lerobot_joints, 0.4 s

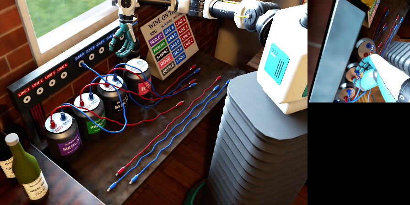R joints 16 68 62 -99 89 -36, 436 -557 294, 73 28 -62, -65 1 -76, 26, tips 15 26 124, 21 68 125, 4 68 125, -13 68 121, -27 70 109. Torso joints 452. Base. Camera 710 596 1187, -26 -65 -72, -93 36 1
{"j1.pos": 15.6, "j2.pos": 68.4, "j3.pos": 61.9, "j4.pos": -99.3, "j5.pos": 89.2, "j6.pos": -36.4, "grip.pos": 27, "thumb_x.pos": 15.1, "thumb_y.pos": 26.4, "thumb_z.pos": 124.2, "index_x.pos": 21.1, "index_y.pos": 67.6, "index_z.pos": 125.1, "middle_x.pos": 4.0, "middle_y.pos": 67.9, "middle_z.pos": 125.1, "ring_x.pos": -12.7, "ring_y.pos": 68.0, "ring_z.pos": 121.2, "little_x.pos": -27.2, "little_y.pos": 69.6, "little_z.pos": 109.4, "t1.pos": 451.6, "forward.pos": 0.0, "left.pos": 0.0, "turn_left.pos": 0.0}

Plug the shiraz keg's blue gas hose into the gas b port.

{"j1.pos": 2.9, "j2.pos": 74.9, "j3.pos": 60.3, "j4.pos": -92.2, "j5.pos": 92.7, "j6.pos": -28.2, "grip.pos": 28, "thumb_x.pos": 15.0, "thumb_y.pos": 26.5, "thumb_z.pos": 124.2, "index_x.pos": 21.1, "index_y.pos": 67.7, "index_z.pos": 125.1, "middle_x.pos": 4.0, "middle_y.pos": 67.8, "middle_z.pos": 125.0, "ring_x.pos": -12.7, "ring_y.pos": 68.1, "ring_z.pos": 121.2, "little_x.pos": -27.2, "little_y.pos": 69.8, "little_z.pos": 109.4, "t1.pos": 451.6, "forward.pos": 0.0, "left.pos": -0.1, "turn_left.pos": 0.0}
